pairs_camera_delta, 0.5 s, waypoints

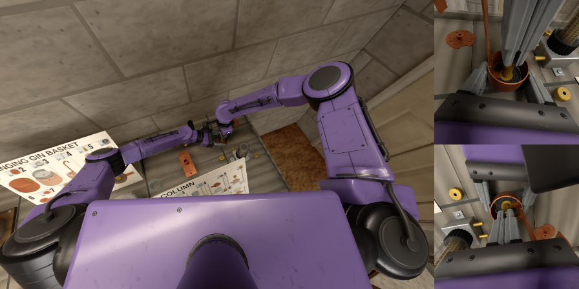R 33 -50 777, 0 41 91, -36 -85 38, 4. L 24 -30 820, 88 8 48, 14 90 -41, 66. Base. Head -2 66. Camera 758, 0 -41 -91

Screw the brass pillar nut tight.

R: position x=+0 y=-1 z=-2 rotation rx=+0.0 ry=-4.3 rz=-9.6 grip=+8 | L: position x=+0 y=+0 z=+1 rotation rx=+0.0 ry=-0.2 rz=-0.1 grip=-6 | base forward=+0 left=+0 turn_left=+0.0
